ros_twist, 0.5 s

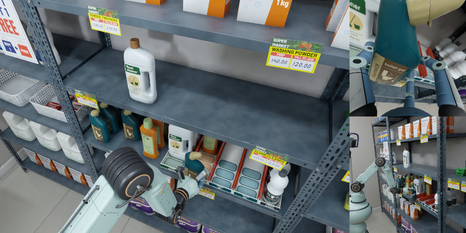R 575 -218 145, 96 -13 -24, -14 -99 -1, 74, tips 0 -80 146, 18 20 148, -20 21 149. Base. Camera -39 -377 1071, 66 30 -69, 41 -91 0

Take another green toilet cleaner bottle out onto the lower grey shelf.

twist: {linear: {x: 0.005, y: 0.197, z: 0.000}, angular: {x: 0.00, y: 0.00, z: 0.02}}
gripper: {position: 0.059}
thumb: {thumb_x: 0.000, thumb_y: 0.000, thumb_z: 0.000}
index: {index_x: 0.000, index_y: 0.000, index_z: 0.000}
middle: {middle_x: 0.000, middle_y: 0.000, middle_z: 0.000}
cmd_vel: {linear: {x: 0.000, y: 0.000}, angular: {z: 0.000}}
